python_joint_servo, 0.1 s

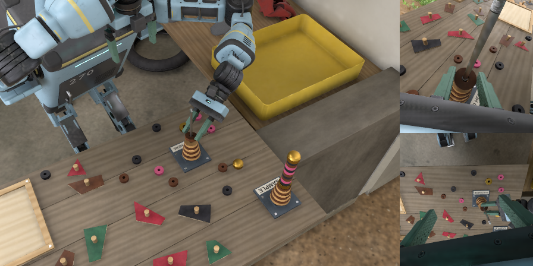R joints 161 8 -79 84 -50 107 -93, 364 17 374, 0 0 -100, 0 100 0, 110. L joints 122 51 -96 108 125 -34 135, 528 75 115, 14 -84 -52, -99 -16 -1, 37. Torso joints 350. Base. Camera 1081 -412 1033, -46 43 -78, 67 74 1
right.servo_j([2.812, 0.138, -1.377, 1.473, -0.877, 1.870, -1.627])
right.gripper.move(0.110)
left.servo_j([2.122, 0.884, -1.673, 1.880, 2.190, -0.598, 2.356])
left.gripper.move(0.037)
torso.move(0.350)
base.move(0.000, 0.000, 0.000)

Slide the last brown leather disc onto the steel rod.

right.servo_j([2.813, 0.137, -1.377, 1.473, -0.876, 1.870, -1.626])
left.servo_j([2.209, 0.844, -1.743, 1.872, 2.112, -0.652, 2.473])
left.gripper.move(0.028)
